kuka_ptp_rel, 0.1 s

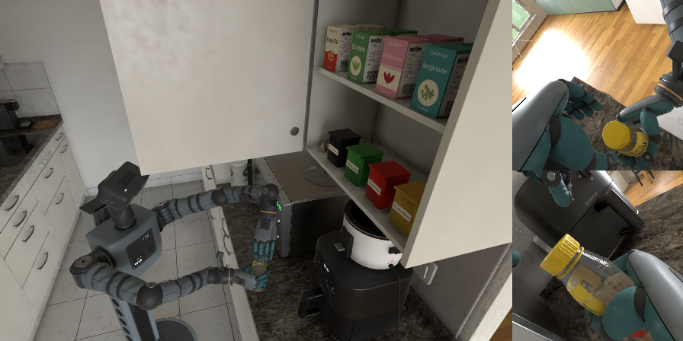R joints 94 -2 -117 83 -5 -51 -156, 551 218 89, 34 93 -14, 94 -35 0, 10, tips 14 28 122, 22 57 123, 4 49 123, -12 55 120, -27 71 109. L joints 112 28 -85 35 122 -96 -56, 543 184 207, 0 0 -100, -30 96 0, 60, tips 15 -9 125, 21 -84 125, 4 -84 126, -12 -85 121, -27 -87 110. Torso joints 670. Camera 929 -511 1025, -43 74 -51, 87 50 -1

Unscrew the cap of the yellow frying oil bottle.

R: PTP_REL {A1 -0.65, A2 0.16, A3 0.41, A4 -0.10, A5 -0.44, A6 0.00, A7 -0.43}
R: GRIP(0.0)
R: SET_index({index_x -0.2, index_y -1.2, index_z -0.3})
L: PTP_REL {A1 -0.20, A2 0.28, A3 0.01, A4 0.55, A5 -0.01, A6 0.29, A7 0.13}
L: GRIP(60.4)
